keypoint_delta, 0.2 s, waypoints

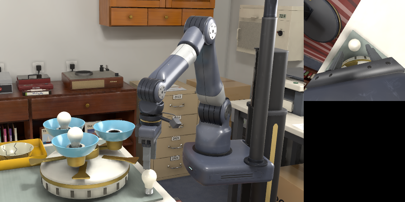R 5 479 1116, 0 100 0, -22 0 -97, 70. Base. Camera 606, 1 25 97, 100 -2 0

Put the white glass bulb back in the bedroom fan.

R500517500500500500500500500
